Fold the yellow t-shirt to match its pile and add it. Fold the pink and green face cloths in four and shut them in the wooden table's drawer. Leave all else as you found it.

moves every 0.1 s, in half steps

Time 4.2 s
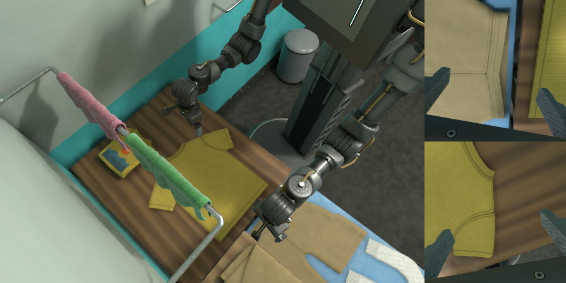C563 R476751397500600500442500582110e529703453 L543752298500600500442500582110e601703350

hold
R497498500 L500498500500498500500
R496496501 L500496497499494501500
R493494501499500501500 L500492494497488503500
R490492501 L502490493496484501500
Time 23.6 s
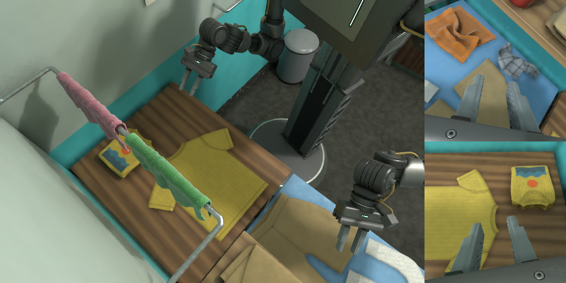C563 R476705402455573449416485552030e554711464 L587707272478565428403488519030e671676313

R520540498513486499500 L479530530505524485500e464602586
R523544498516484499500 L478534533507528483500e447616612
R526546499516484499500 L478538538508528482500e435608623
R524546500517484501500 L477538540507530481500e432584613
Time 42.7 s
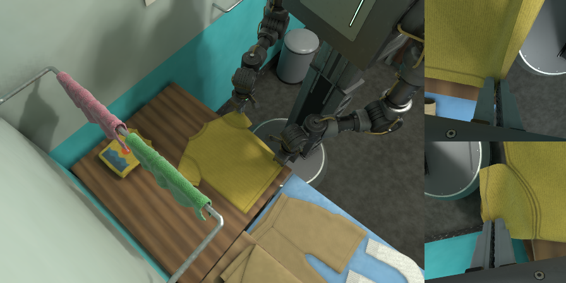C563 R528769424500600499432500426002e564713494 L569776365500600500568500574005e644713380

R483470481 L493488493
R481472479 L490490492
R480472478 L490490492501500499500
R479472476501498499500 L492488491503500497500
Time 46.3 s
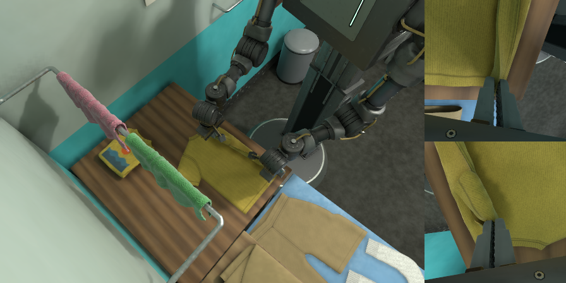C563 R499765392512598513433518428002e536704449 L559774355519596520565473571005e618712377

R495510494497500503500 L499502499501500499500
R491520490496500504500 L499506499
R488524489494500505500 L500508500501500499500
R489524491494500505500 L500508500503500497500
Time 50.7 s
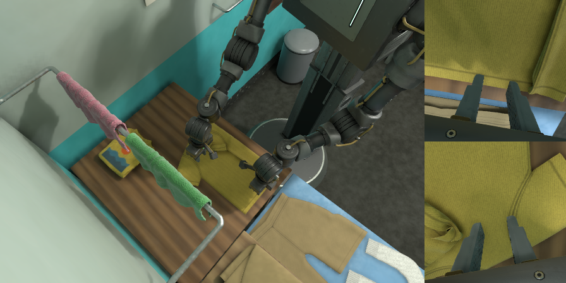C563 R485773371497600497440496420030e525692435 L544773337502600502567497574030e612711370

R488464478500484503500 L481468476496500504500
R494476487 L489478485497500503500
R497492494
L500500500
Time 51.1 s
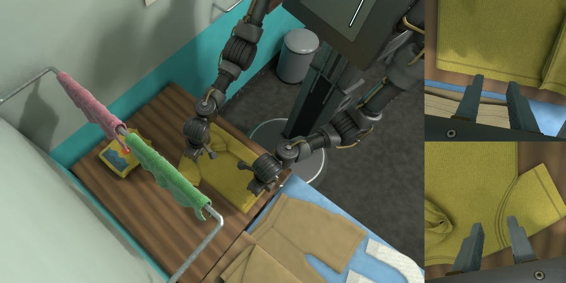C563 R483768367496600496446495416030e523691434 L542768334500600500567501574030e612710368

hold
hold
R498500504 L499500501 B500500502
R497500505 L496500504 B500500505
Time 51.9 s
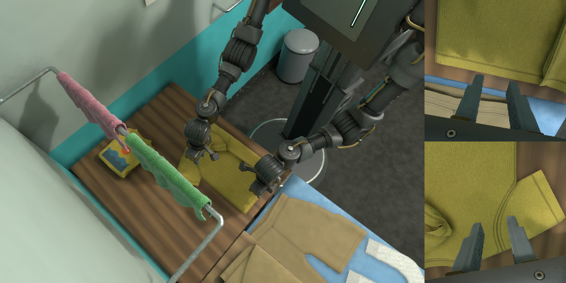C563 R484768365496600496448495415030e523692433 L544768333500600499566500575030e613710368

R486500523500504500500 L479500513500506500500 B500500519
R484500527500506500500 L477500516500506500500 B500500520
R481500530500508500500 L475500517500506500500 B500500521
R481500533500508500500 L472500517500508500500 B500500522
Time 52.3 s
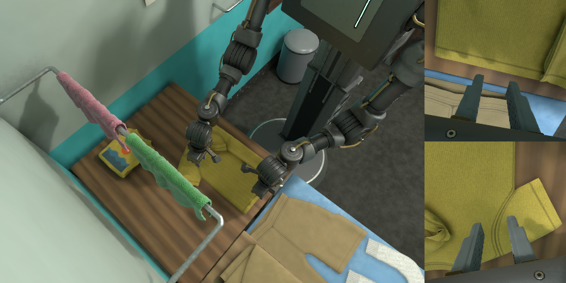C563 R486768363497600496449495414030e524695432 L546768332500600499565500576030e614709368

R480500534500508500500 L469500517500508500500 B500500522
R478500536500508500500 L468498518501508501500 B500500521
R478500536500508500500 L469500520501508501500 B500500519
R477500534500508500500 L468500518500508500500 B500500517
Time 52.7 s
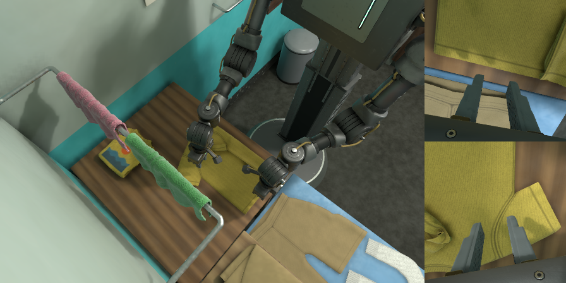C563 R486768362497600496450495414030e524698432 L546768331500600500564500577030e614708369

R478500533500508500500 L472500517500508500500 B500500514
R483500529500506500500 L475498514500508500500 B500500511
R485500525500506500500 L478498514500506500500 B500500509
R486500521 L482498510500504500500 B500500506
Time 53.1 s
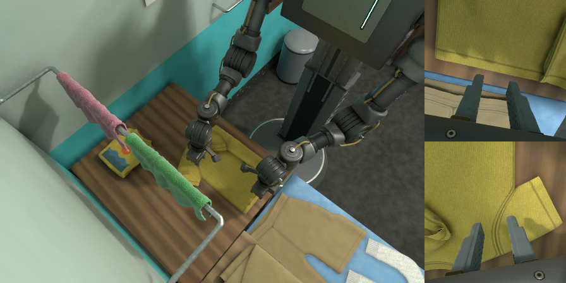C563 R485768364497600496449495414030e524701434 L544768332500600500566500575030e613707369

R491500516500504500500 L487500509500504500500
R492500512 L490500507
R494500511500502500500 L491500505500502500500
R495500507 L493500504
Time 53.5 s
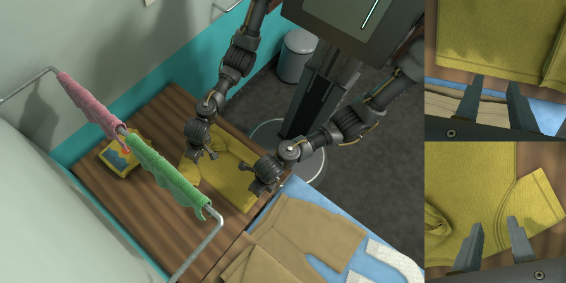C563 R484768367497600496447495415030e524702435 L543768333500600500567500574030e611706369

hold
L500500500
hold
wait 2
R500498500 L500498500
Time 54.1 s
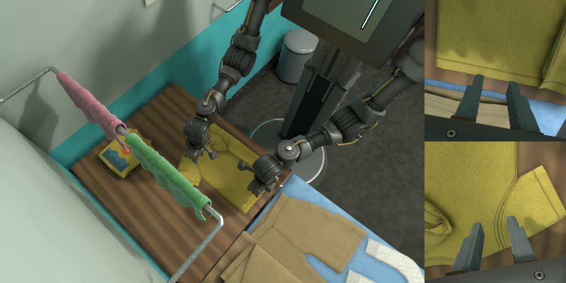C563 R483768367497600496447495415030e524702436 L542768334500600500567500574030e611706369

Re501510501 Le501510499
Re504520502 Le503520497
Re504530502 Le503528497
Re504534502 L500498500e504532496
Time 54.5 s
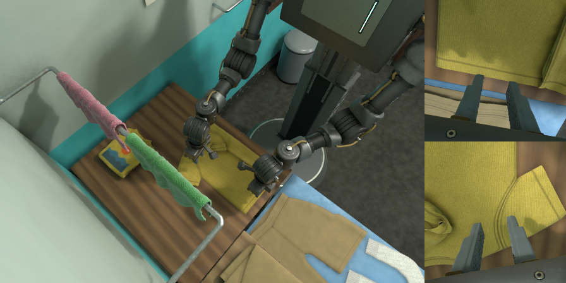C563 R483768367496600496447494415030e525705436 L542768334500600500567500574030e611709369

Re503538500 Le503536495
Re504540499 Le502538493
Re503540497 Le502538493
Re503536497 L500500500e502536493
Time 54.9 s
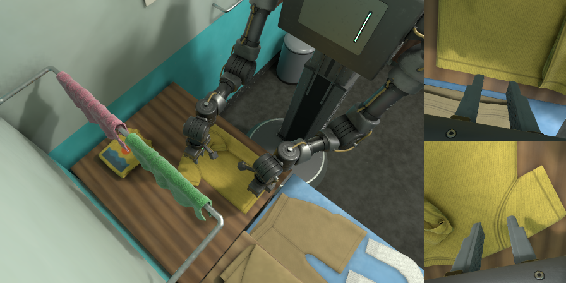C563 R483768367496600496447494415030e526714436 L542768334500600500567500574030e612717367

Re502532496 Le499530493
R500500500e502526496 L500500500e499524496
Re500518497 Le499518496
hold
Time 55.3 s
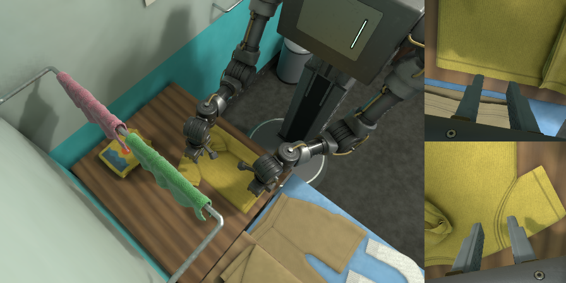C563 R483768367497600496447495415030e526719435 L542768334500600500567500574030e612723366

hold
hold
hold
R495500494501496499503 L496500496
R489498485501492499500 L491496490
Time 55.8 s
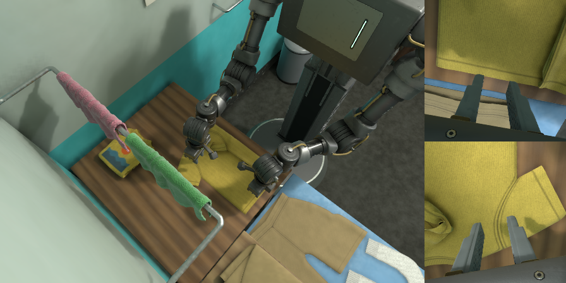C563 R483767367497600496448495415030e525719434 L542768333500600500567500574030e612723366

R484494474503486500500 L481492482
R479490468504482499500 L477490478
R475490463506480497500 L476490473
R475490463506478497500 L476490473500502500500
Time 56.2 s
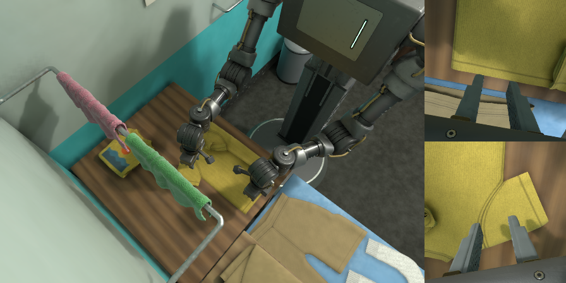C563 R479766360498600499459498409033e520713427 L538766329500600500567500574030e607720363

R476488465504478499500 L476488473
R476488465503480497500 L476488476
R475490463503480497500 L476488476
R476490465504480499500 L477488475
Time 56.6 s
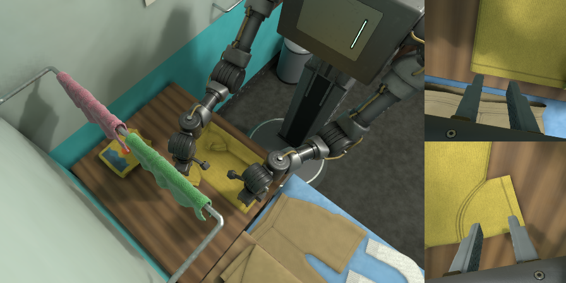C563 R473764352500600502473502404033e512703418 L532764324500600500568500574030e600716360

R482492474504484499500 L481492479
R487494479501490499500 L487494485
R493496490500494500500
R499498499500498500500
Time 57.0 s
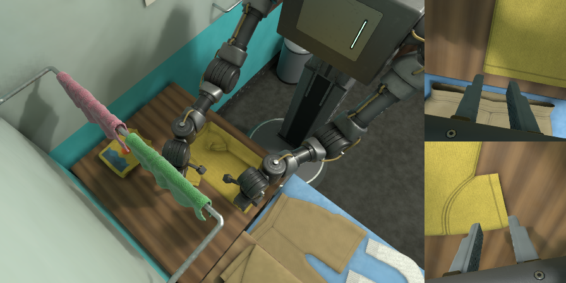C563 R470763348501600504482504402033e508695412 L529763320500600500568500574030e597713358

hold
L500500500
hold
R500510500e501512499 L500510500e500510500
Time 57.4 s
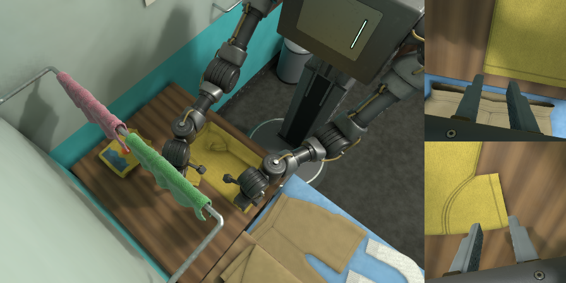C563 R470763348501600504482504402033e508695412 L529763320500600500568500574030e597713358

R500526500e501528499 L500526500e500528500
R500542500e500540500 L501542501e500540500
R500548500e499542499 L500548500e500544500
R500544500e499540499 L499544499e500542500
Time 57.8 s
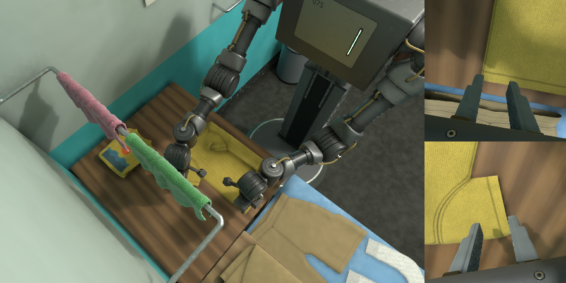C563 R470772348501600504482504402033e508702412 L529772320500600500568500574030e597720358

R500534500e501542501 L500534500e500542500
R500516500e501528501 L501516501e500526500
L501504501
hold
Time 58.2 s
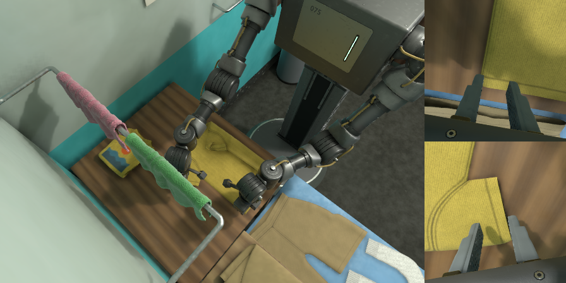C563 R470775348501600504482504402033e508708412 L529775320500600500568500574030e597726358

hold
hold
R500508500 L499508499
R500514500 L500514497
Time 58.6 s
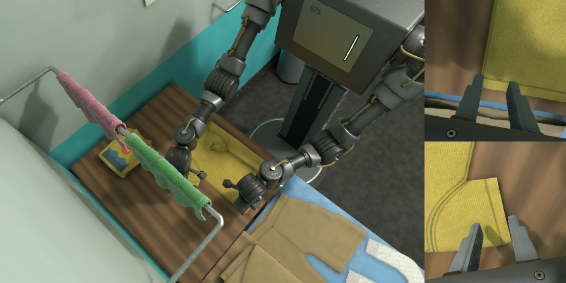C563 R471776348501600504482504402033e508707412 L529776320500600500568500574030e597726358

R499518501 L500516497
R499518501 L501518499
R500518500 L501518499
R500514500 L500516497
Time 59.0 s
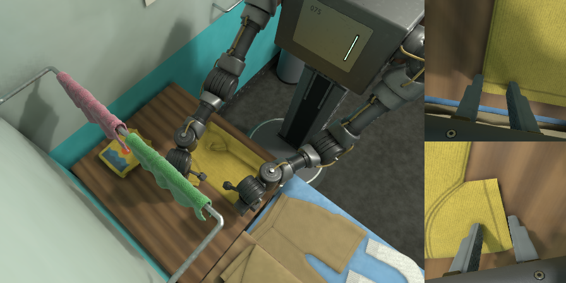C563 R470780348501600504482504402033e507706411 L529780320500600500568500574030e597726358

R500508500
L500502500
hold
hold
R500502500 L500502500
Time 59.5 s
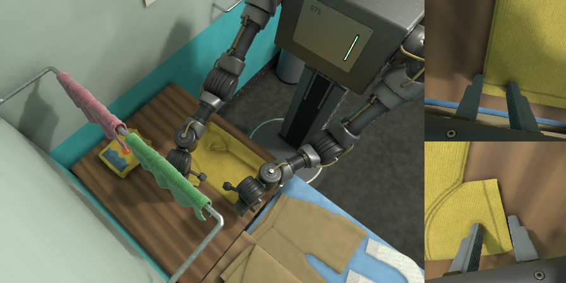C563 R470781348501600504482504402033e507705411 L529780320500600500568500574030e597726358

R500504500 L500504500
R501506499 L500506500
R501506499 L500506500
R500506500 L500506500
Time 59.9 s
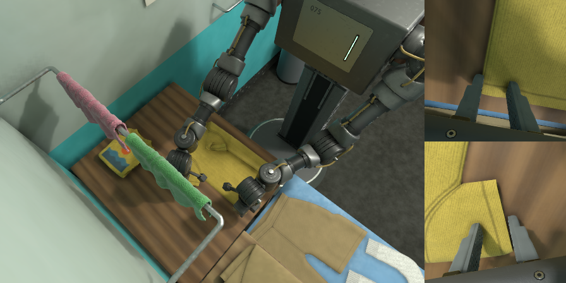C563 R470782348501600504482504402033e506704410 L529782319500600500568500574030e597726358

R501506501 L500506500
R501508501
L500506500
hold
hold
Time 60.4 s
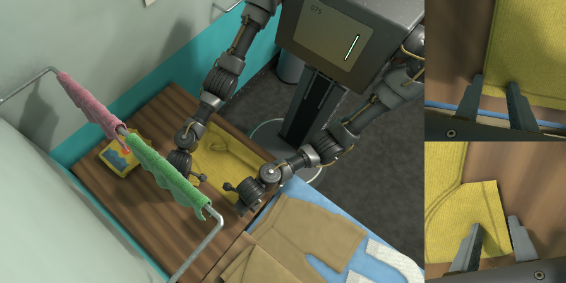C563 R470782348500600504482504402033e506704410 L529782319500600500568500574030e596726358

R500508500501500499490 L500506500501500499491
L501506501503500497500
L501506501503500497500
hold
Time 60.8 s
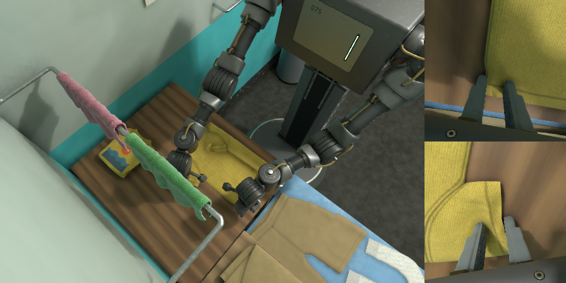C563 R470782348501600505482505402024e506702409 L529782320501600501568498573022e596725358

L499506499501500499500
hold
hold
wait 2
R500506500500500500490 L500506500500500500490
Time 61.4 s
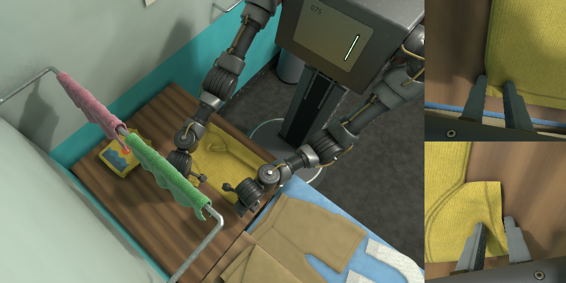C563 R470782348501600505482505402024e506702409 L529782320502600502568497573022e595725357

hold
R500508500
L501508499
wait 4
R500508500499500499493 L501508499500500500494
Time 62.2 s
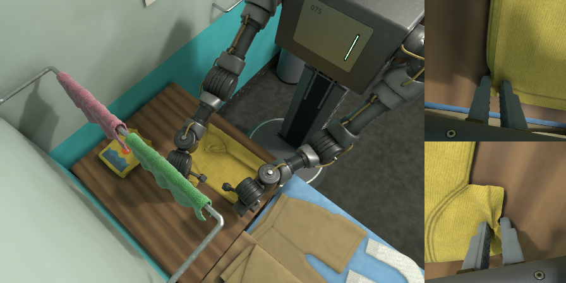C563 R470782348501600505482505402014e506702409 L529782320502600502568498573013e595725358

R500508500499500499493 L501508499500500500494
R501508501500500500493 L500508497500500500494
R500508500500500500495 L500508497
R500508500
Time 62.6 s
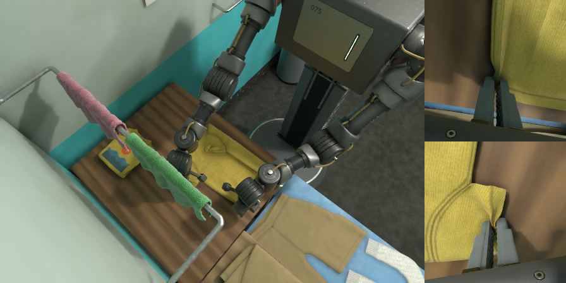C563 R470782348501600505482505402005e506703409 L529782320501600502568498573005e595725358

hold
L501506499
hold
R500506500500500500490
L500508497
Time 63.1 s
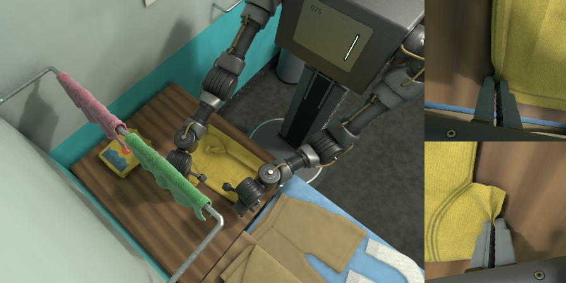C563 R470782348501600505482505402003e506703409 L529782320501600502568498573005e595725358

hold
R501508501
L501506499
hold
hold
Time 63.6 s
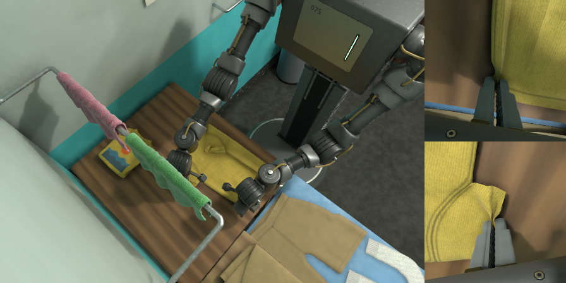C563 R470782348500600504482504402003e506703409 L529782320501600502568498573005e595725358

L500508497
hold
hold
L501506499
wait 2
L501508499
hold
R501506501
hold
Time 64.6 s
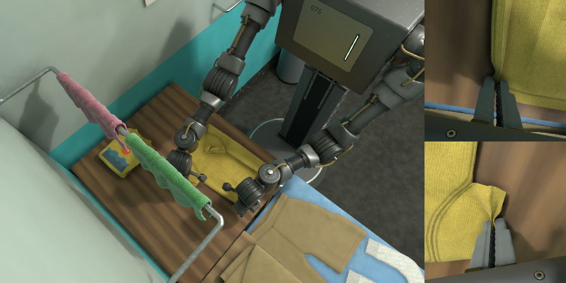C563 R470782348500600504482504402003e506703410 L529782320501600502568498573005e595725358

R500508500
L501506499
hold
L500508497
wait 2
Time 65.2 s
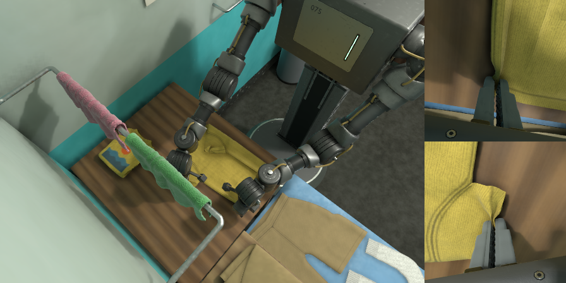C563 R470782348501600505482505402003e506703409 L529782320501600502568498573005e595725358

R501506501
hold
R500508500 L501506499
hold
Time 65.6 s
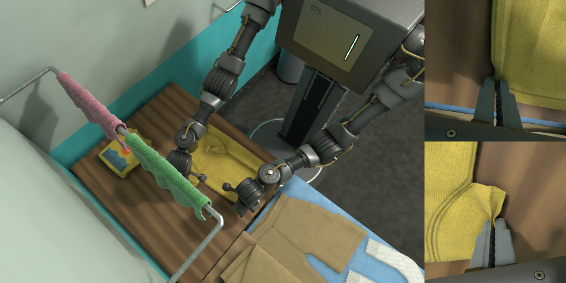C563 R470782348501600504482504402003e506703409 L529782320501600502568498573005e595725358

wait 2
L500508497
hold
R500506500
hold
R500508500
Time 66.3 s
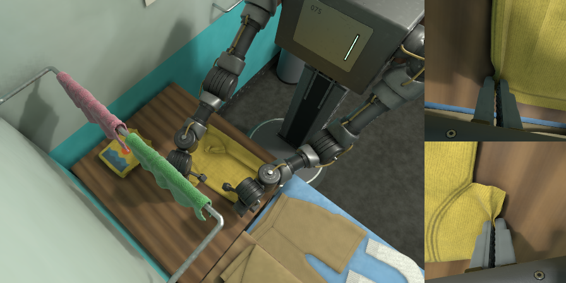C563 R470782348501600505482505402003e506703409 L529782320502600502568498573005e595725358

L501506499
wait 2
L501508499
R501506501
hold
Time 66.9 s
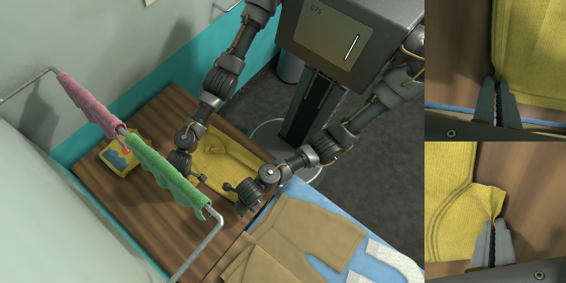C563 R470782348501600505482505402003e506703409 L529782320501600502568498573005e595725358

hold
R500508500
hold
hold
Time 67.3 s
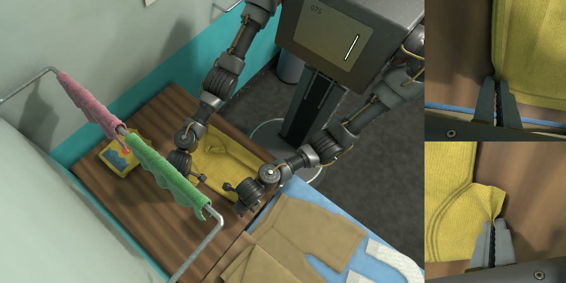C563 R470782348501600505482505402003e506703409 L529782320501600502568498573005e596725358

R500500500494502500500 L500502497499500501500
R501492501489504502500 L501498499497500503500
R501484504487504504500 L501492499496500504500
R505476506487506504500 L501488501494500505500
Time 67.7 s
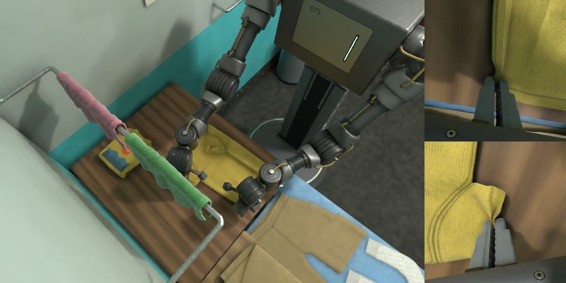C563 R470780348499600498480498402003e509711415 L529781320500600500568500573005e597726358

R508470509486510505500 L503484503493500507495
R512466513484514506500 L505484503491500508500
R516462518485516508500 L507484505490500509500
R519458521485518508500 L508484509491500508500
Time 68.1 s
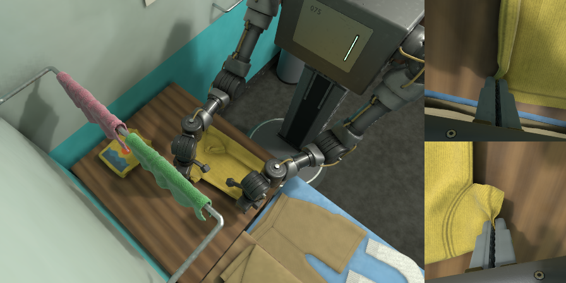C563 R473773351494599488471487405003e516722423 L530778320494600493568509573003e602730360

R521458524485518508500 L509482510491500508500
R523462525484518506500 L509484510491500508500
R523470525484520506500 L511488509490500509500
R523474525485522508500 L509490510488500511500
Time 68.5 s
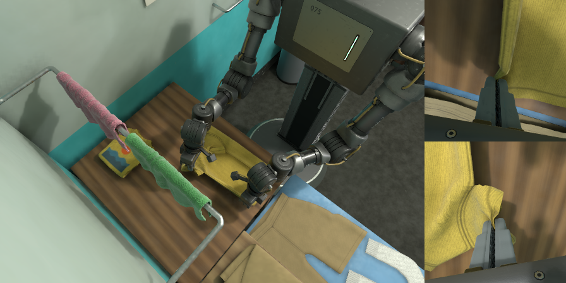C563 R477765356486597478459474412003e524730432 L532774322488598486567518572003e609733361

R523476525485522508500 L511490512488500511500
R524476527484522506500 L511490512488500511500
R525478528484522506500 L514492512488500511500
R527482527484522506500 L511492512487500512500
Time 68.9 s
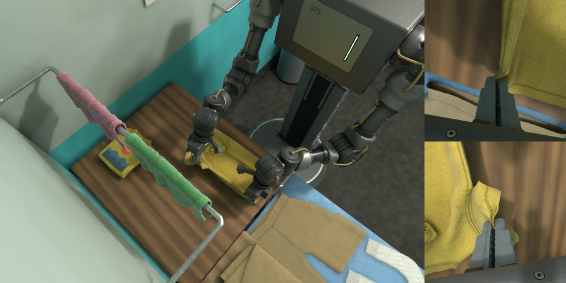C563 R482760362477593470448462424003e528736443 L535772325480595478565530570003e618736360

R524486527485520508500 L511494512488500511500
R524490527485520508500 L509496510488500511500
R524496527486522505500 L509498510488500511500
R524502527487522504500 L508500509489500512500
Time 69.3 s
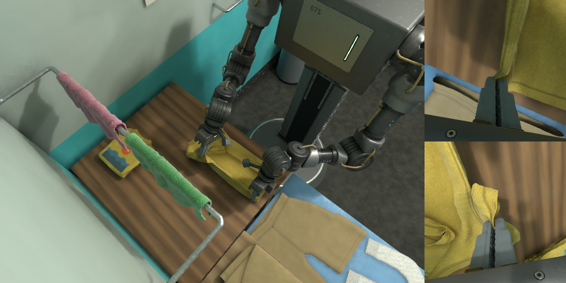C563 R488757367467588465439452437003e524738457 L537771327472591469562542567003e627737356

R523506525488522505500 L508502509491500511500
R523508525488522505500 L508504509490502509500
R523512525488522505500 L505506509490500509500
R524516524487520504500 L504508507490500509500
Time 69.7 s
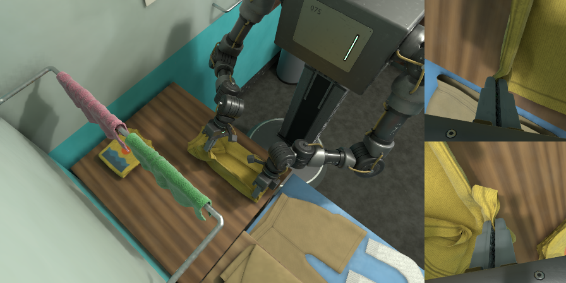C563 R493759373457583464432444453003e507733467 L538772329465586462558551563003e633736349

R524522524489520502500 L505508506490500509500
R523524522490520504500 L507510505491500508500
R513516515494514503500
hold
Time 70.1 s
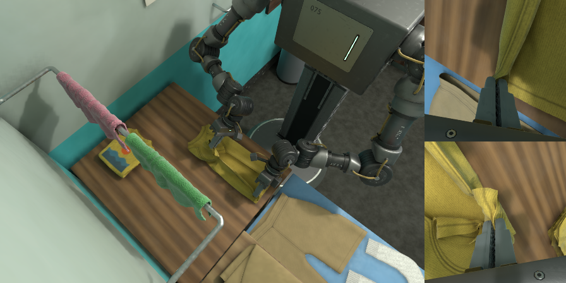C563 R497763378450579464429439466003e490722467 L539773330461581457555558560003e636733341

hold
L501500501
hold
hold
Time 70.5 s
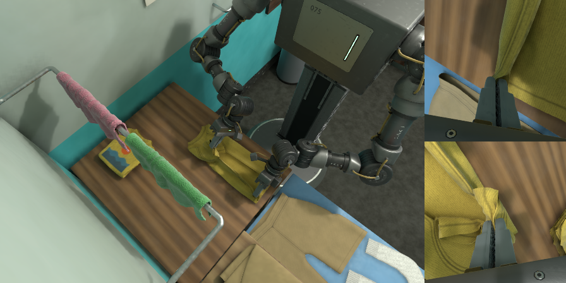C563 R497763378450579464428439466003e491723467 L539774330461582457555558560003e636733342

hold
R499498499
L500500500
hold
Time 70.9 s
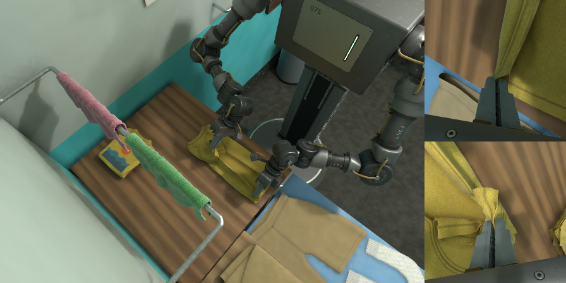C563 R497763377450579464428439466003e491723467 L539774330461582457555558560003e636733342

hold
R505508506497504500500 L501502501497502503500
R512516513496506501500 L501504504496502504500
R513518515497508500500 L503506503496500504500
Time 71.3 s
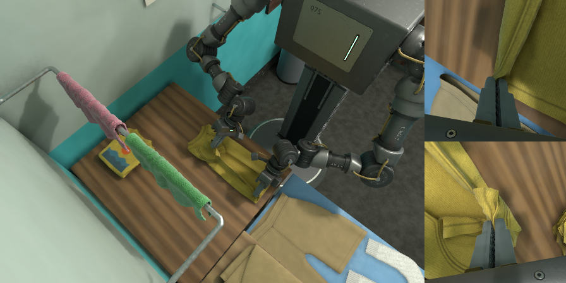C563 R499765379449578464428438470003e488720466 L540774331459580456555560558003e637732340

R512518513496508498500 L503508503496500504500
R515520514496508498500 L501506501497500505500
R509518510497508500500 L503506503496500504500
R509520510497508497500 L501506501497500503500
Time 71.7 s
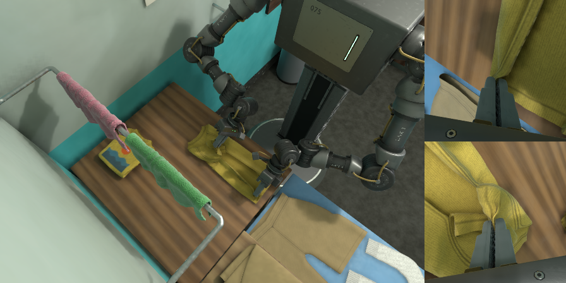C563 R501769381447578465425438476003e485717463 L540776331457577453553564556003e636730336

R508520509497506497500 L500506500
R505520509499506499500 L501508501
R505518506499506499500 L501508501499500501500
R505520506497504500500 L501508501
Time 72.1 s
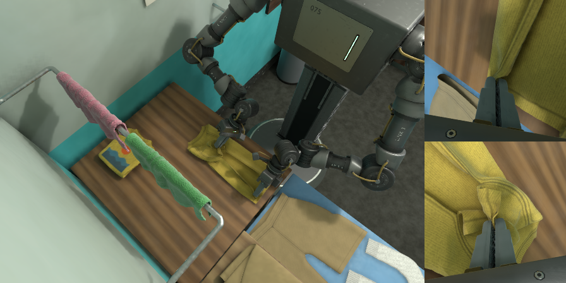C563 R502773383447578466423439480003e485716462 L540777331456577453552564556003e636730336

R504520504496504498500 L501508499499500501500
hold
hold
hold
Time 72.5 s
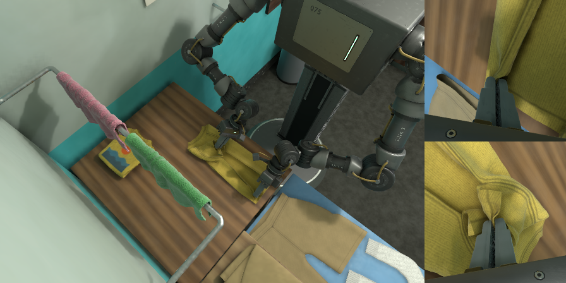C563 R503776383447577466423439482003e484715461 L540778331456576453552565556003e636730336

R500500500
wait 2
L499500501
R503500500
hold
